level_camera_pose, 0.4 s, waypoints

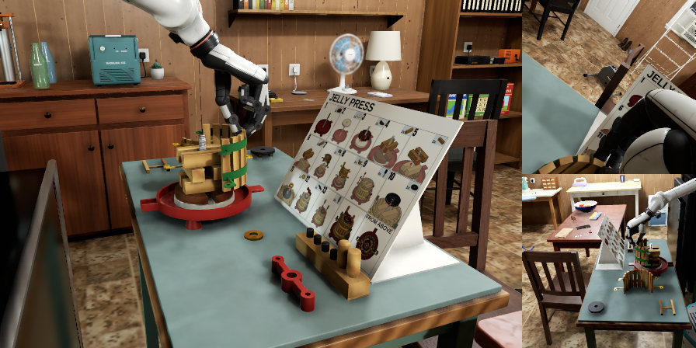R -44 209 984, 3 100 1, 93 -3 38, 1, tips 22 55 176, 33 78 178, 10 77 177, -14 60 80, -31 59 72. Base. Camera 414, 0 31 95, 100 0 0
R489552496503600501593497538001t500500500i500500500m500500500r500500500l500500500 B500500500

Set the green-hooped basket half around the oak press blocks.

R487553494502600500593498538000t504533485i496483493m498484492l501500501
